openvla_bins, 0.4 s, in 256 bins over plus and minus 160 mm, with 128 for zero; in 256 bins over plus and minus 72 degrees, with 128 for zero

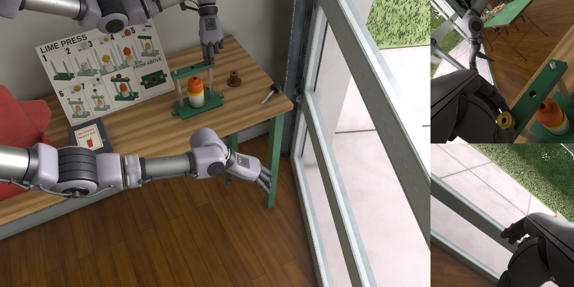R 93 110 1068, 7 64 77, 100 -8 -3, 96, tips 15 -12 123, 26 105 124, 5 106 125, -16 106 122, -40 102 103. L -23 -296 1237, 8 64 77, -9 -76 64, 20, tips 16 -28 124, 22 -64 126, 5 -62 125, -12 -43 56, -28 -40 50. Base. Camera 961, -7 -64 -77

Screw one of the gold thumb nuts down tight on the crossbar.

128 128 128 128 128 128 255 128 128 128 128 128 128 128 128 128 128 128 128 128 128 128 128 128 128 129 138 140 54 127 142 132 129 119 130 128 122 129 128 128 128 128 128 128 128 128 128
